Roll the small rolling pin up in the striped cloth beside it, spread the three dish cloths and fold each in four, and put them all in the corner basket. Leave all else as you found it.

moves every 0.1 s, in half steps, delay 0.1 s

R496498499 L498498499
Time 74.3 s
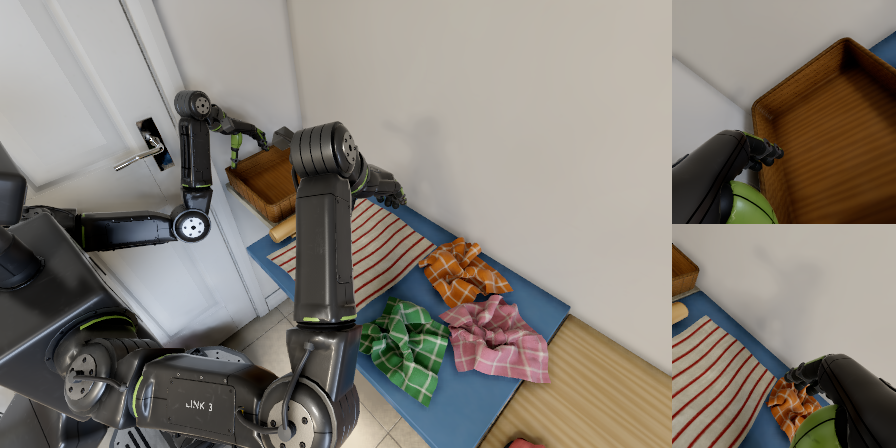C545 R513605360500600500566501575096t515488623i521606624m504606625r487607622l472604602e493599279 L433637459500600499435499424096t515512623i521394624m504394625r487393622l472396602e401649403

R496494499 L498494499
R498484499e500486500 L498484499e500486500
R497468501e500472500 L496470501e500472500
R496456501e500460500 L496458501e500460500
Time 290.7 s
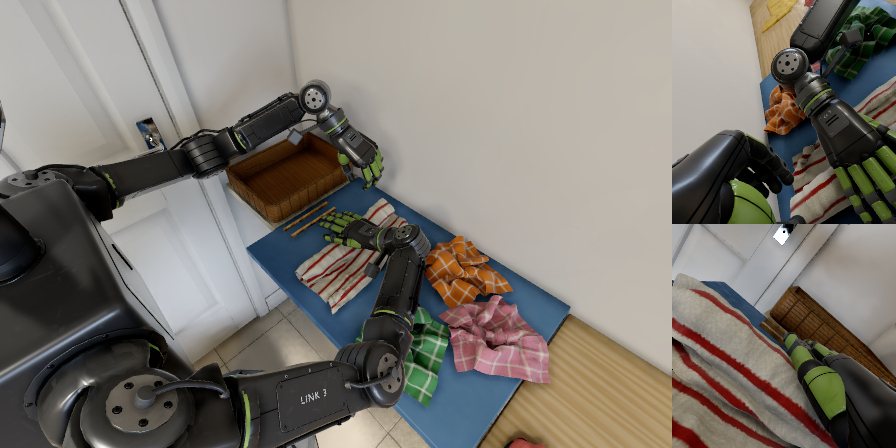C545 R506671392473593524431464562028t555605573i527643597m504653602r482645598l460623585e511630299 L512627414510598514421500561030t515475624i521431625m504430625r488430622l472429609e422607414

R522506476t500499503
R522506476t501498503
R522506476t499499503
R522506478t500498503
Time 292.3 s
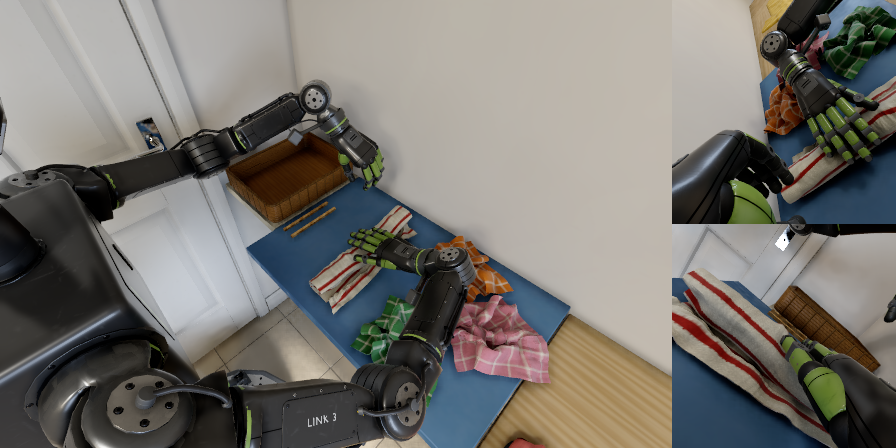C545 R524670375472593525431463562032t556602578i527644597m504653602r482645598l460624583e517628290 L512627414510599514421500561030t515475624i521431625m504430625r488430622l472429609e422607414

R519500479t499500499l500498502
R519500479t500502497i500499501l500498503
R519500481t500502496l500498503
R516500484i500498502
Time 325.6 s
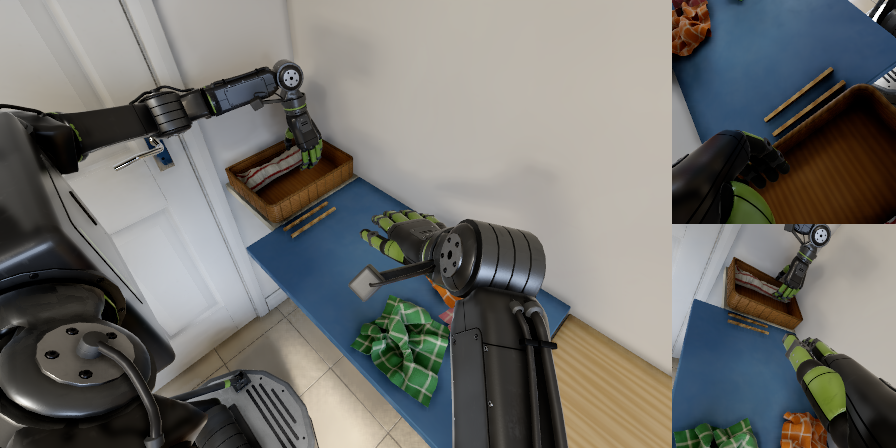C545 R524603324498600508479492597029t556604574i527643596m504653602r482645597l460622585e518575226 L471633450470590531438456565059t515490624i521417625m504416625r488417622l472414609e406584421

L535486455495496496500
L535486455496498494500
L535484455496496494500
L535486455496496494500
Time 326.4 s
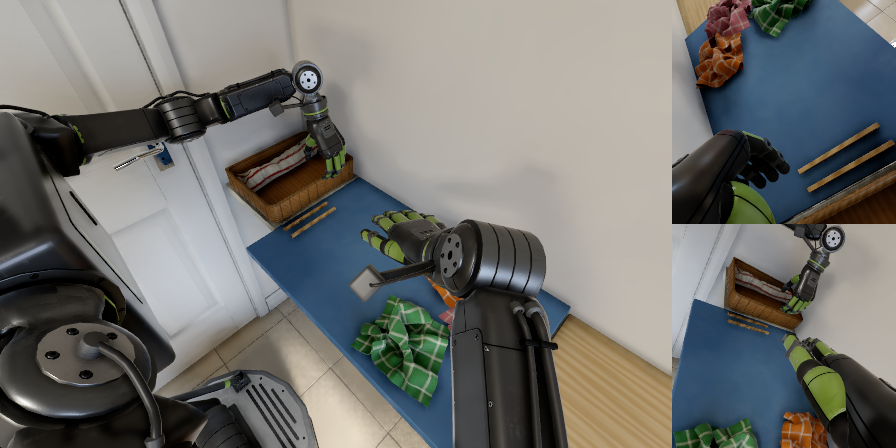C545 R524603324498600508479492597029t556604574i527643596m504653602r482645597l460622585e518575226 L486628432474593525433464564059t515490624i521417625m504416625r488417622l472414609e414585417

L524484451492494491500
L518484449491492489500
L515484448490490486500
L513484447490490486500
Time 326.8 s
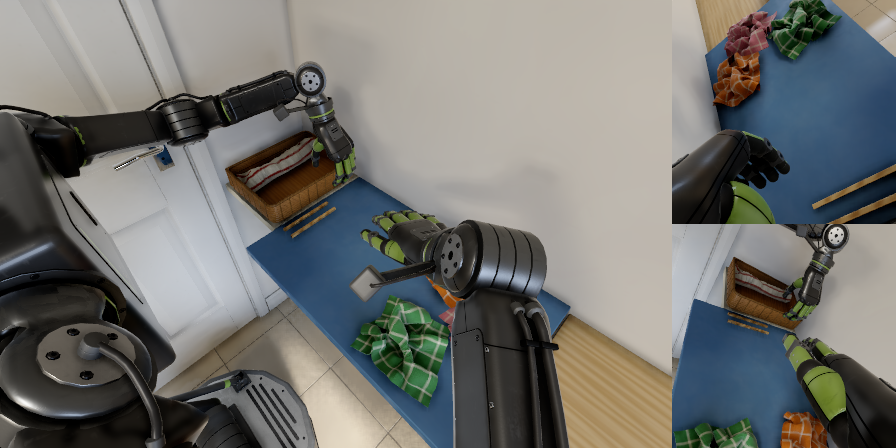C545 R524603324498600508479492597029t556604574i527643596m504653602r482645597l460622585e518575226 L492625421479596518427472562059t515490624i521417625m504416625r488417622l472414609e415586416

L511484445490490486500
L511484445489490488500
L513484445489490488500
L512484449489492488500
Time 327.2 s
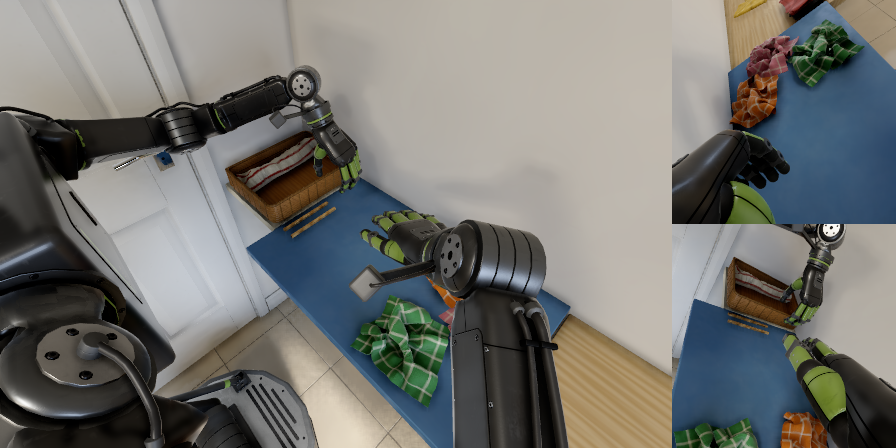C545 R524603324498600508479492597029t556604574i527643596m504653602r482645597l460622585e518575226 L496622409487599510420484558059t515490624i521417625m504416625r488417622l472414609e413590415

L510486455491492489500
L507488464493494489500
L504492474494496492500
L500494487
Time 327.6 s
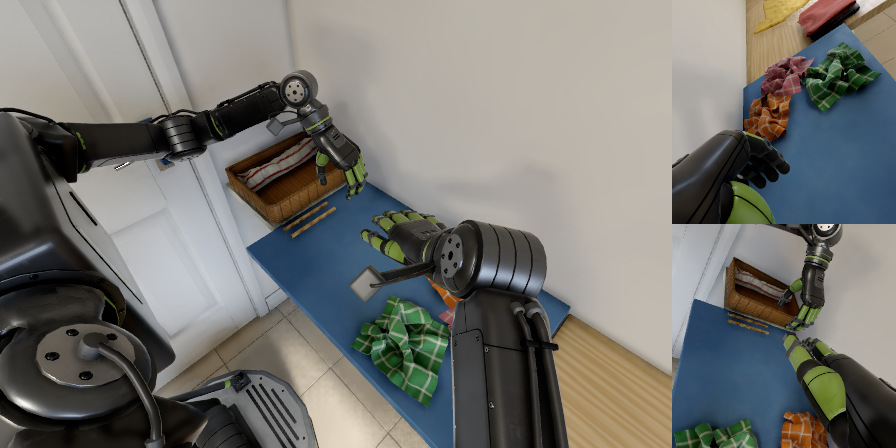C545 R524603324498600508479492597029t556604574i527643596m504653602r482645597l460622585e519575226 L499620399495600503416494554059t515490624i521417625m504416625r488417622l472414609e412595414

hold
L498498499
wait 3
L497500503
hold
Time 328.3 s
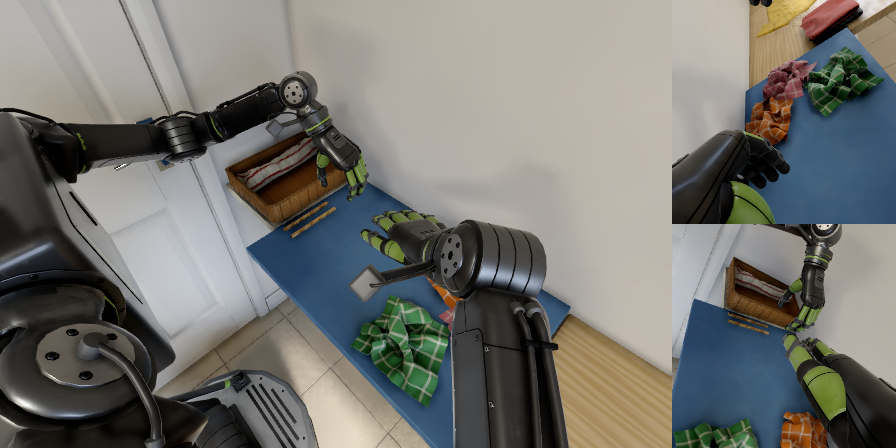C545 R524603324498600508479492597029t556604574i527643596m504653602r482645597l460622585e519575226 L499620399496600503416495554059t515490624i521417625m504416625r488417622l472414609e412595414

hold
L496498501
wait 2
B500497500
B499487500
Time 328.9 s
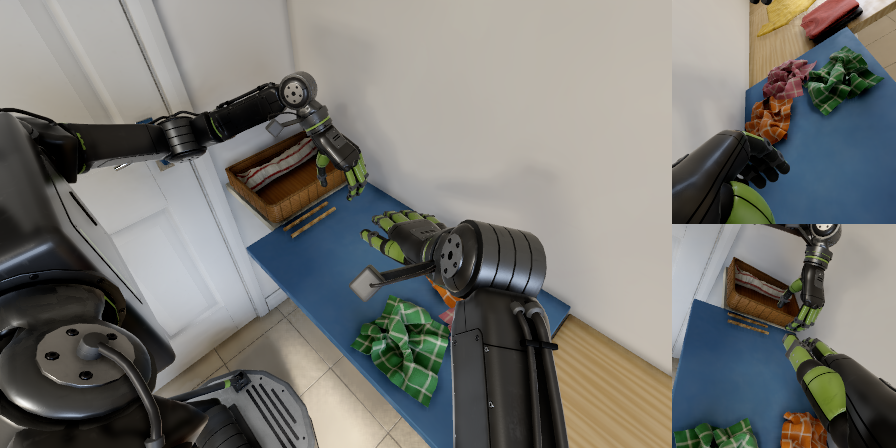C545 R524603324498600508479492597029t556604574i527643596m504653602r482645597l460622585e519575226 L499620399496600503416495554059t515490624i521417625m504416625r488417622l472414609e412595414

B498474500
B497462500
B496454499
B495450499
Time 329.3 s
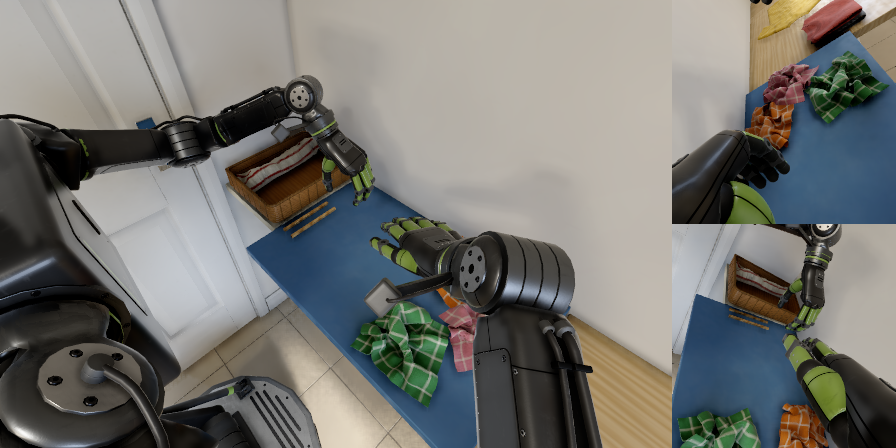C545 R529602318499600508478492597029t556604574i527643596m504653602r482645597l460622585e524575218 L504620393496600502416495554059t515490624i521417625m504416625r488417622l472414609e418595406

B496451500
B497458500
B497468500
B498480500
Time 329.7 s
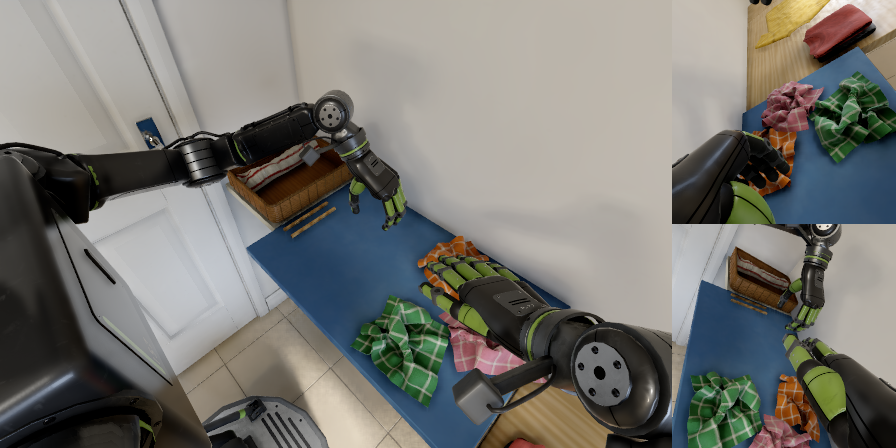C545 R544603297498600509479491597029t556604574i527643596m504653602r482645597l460622585e539575200 L520620372495600503416494554059t515490624i521417625m504416625r488417622l472414609e432595387

hold
hold
hold
hold
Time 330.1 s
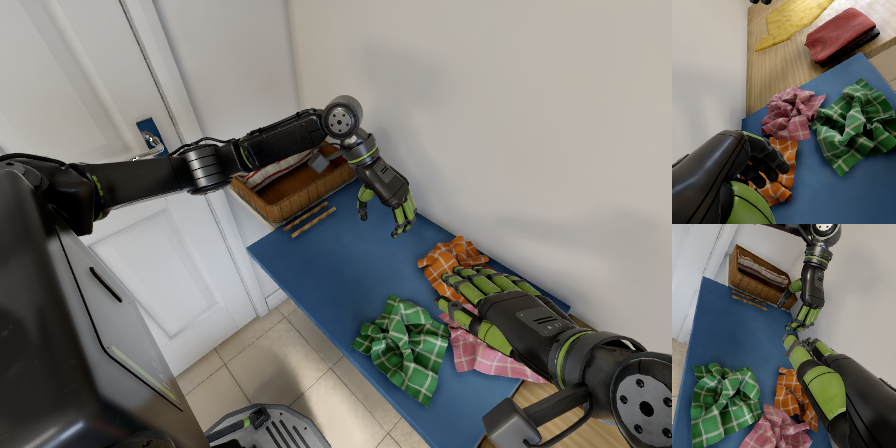C545 R545602296498600508479492597029t556604574i527643596m504653602r482645597l460622585e540575199 L521620371496600503416495554059t515490624i521417625m504416625r488417622l472414609e433595386

hold
hold
hold
hold
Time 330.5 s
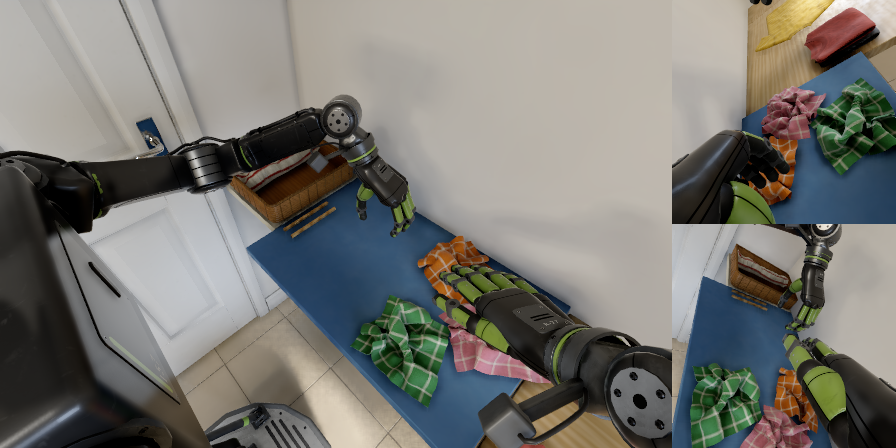C545 R546603296498600508479492597029t556604574i527643596m504653602r482645597l460622585e540575198 L521620371495600503416495554059t515490624i521417625m504416625r488417622l472414609e434595386

hold
hold
R498500499 L498500499
R499510497e499514502 L499510497e503512499
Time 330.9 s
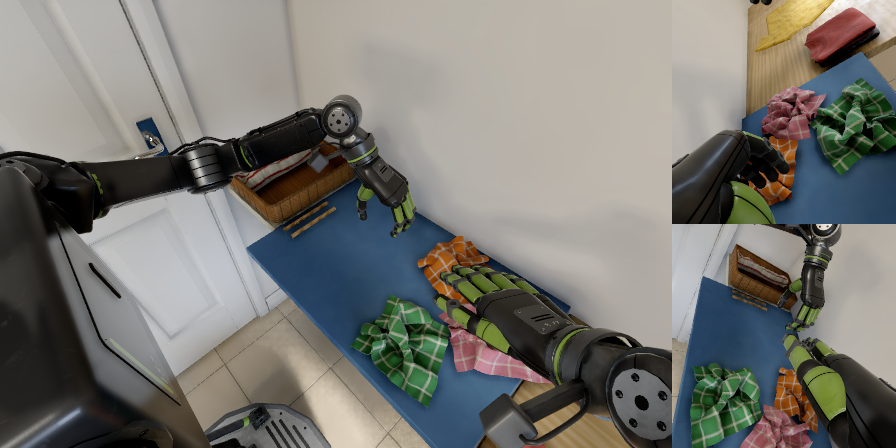C545 R545603296498600508479492597029t556604574i527643596m504653602r482645597l460622585e540575198 L521620371496600503416495554059t515490624i521417625m504416625r488417622l472414609e433595386

R498528499e501532503 L498528499e503528499
R496542501e501542503 L496542499e501542498
R496546501e500544500 L496546501e501544498
R496542499e500542500 L496542501e500542500
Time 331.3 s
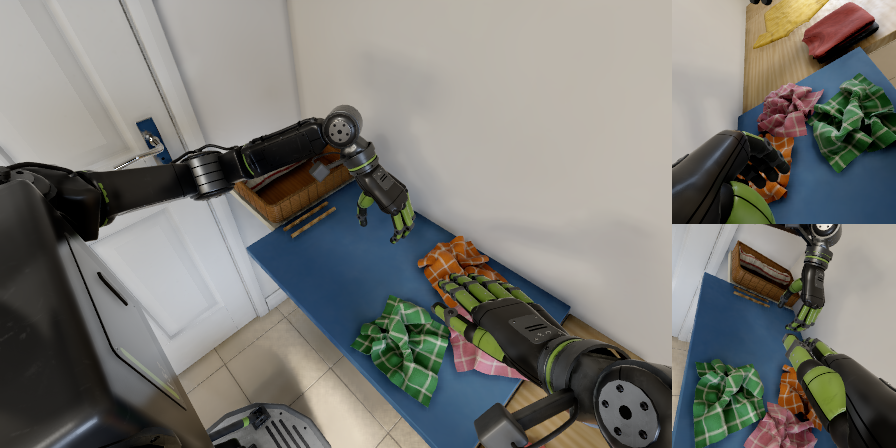C545 R546609296498600508479492597029t556604574i527643596m504653602r482645597l460622585e540580198 L521626371495600503416495554059t515490624i521417625m504416625r488417622l472414609e433600386

R498534499e501544503 L497534501e502538501
R497520501e503536505 L498518499e506528502
L498504499
hold
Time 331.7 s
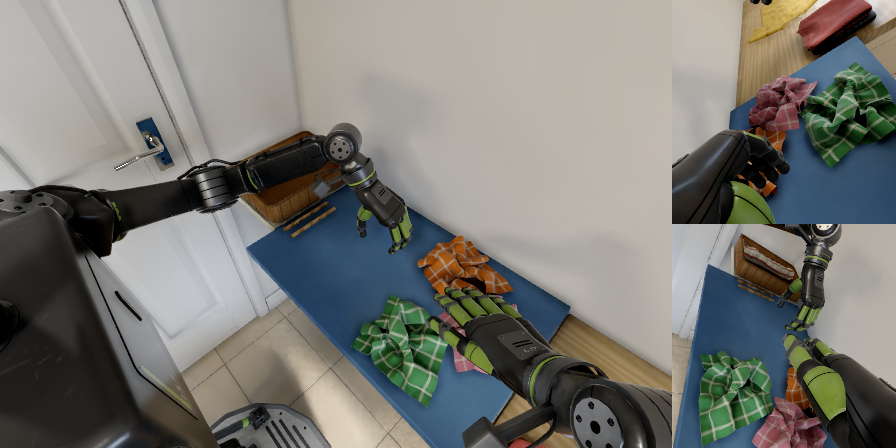C545 R546617296498600508479492597029t556604574i527643596m504653602r482645597l460622585e540589198 L521634371495600503416495554059t515490624i521417625m504416625r488417622l472414609e434609386

hold
hold
hold
Rt503498501i499498503
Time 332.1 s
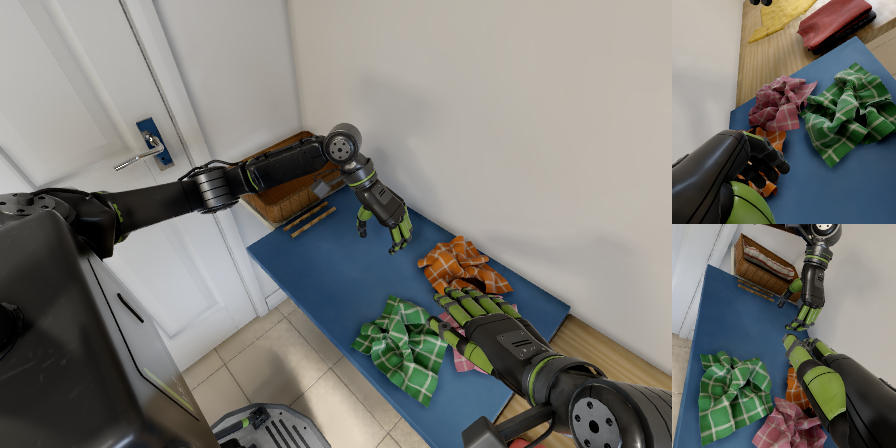C545 R546616296498600508479492597029t556604574i527643596m504653602r482645597l460622585e540589198 L521633371496600503416495554059t515490624i521417625m504416625r488417622l472414609e434608386

Rt518482511i498493509m500494506r501498503
Rt522454529i496478520m500482514r502492508l502498504
Rt501426543i495470522m500467519r504478518l505493509
Rt458410540i496471518m500464516r504469520l509486514
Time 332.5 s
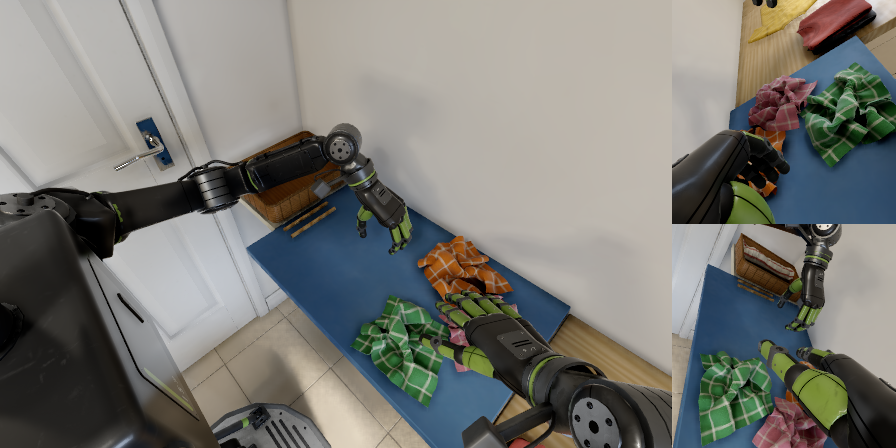C545 R545616296498600508479492597051t576562602i523624615m504634617r484635606l462620589e540589198 L521633371496600503416495554059t515490624i521417625m504416625r488417622l472414609e434608386

Rt444428522m500478508r503478513l509485513
Rt454458505m500486503r501486506l506490508
Rt479481497i500497501m500493501r501492503
Rt494492498l501498502
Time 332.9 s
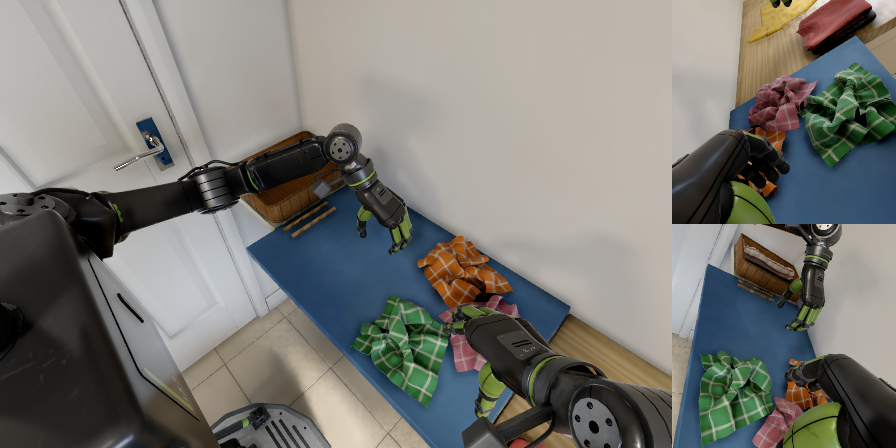C545 R546616296498600508479492597096t521493625i521607624m504609625r487611620l471606601e540589198 L521633371496600503416495554059t515490624i521417625m504416625r488417622l472414609e434608386

R495504503t496512500i500488501m500486500r500485501l501491505 L496500494500498500500t500488500i500512500m500512500r500512500l500511500
R492520506498502499500t496515501i500484501l501491505 L490502484501494498500
R488540513496504499500t497514500i500486500m500488500r500488500 L484504470499490497500t500489500i500512500m500512500r500511500l500510500
R484554518496504499500t499510499i500488500m500488500r500488500l501490503 L480506458499486497500t500498500i500501500m500501500l500505500
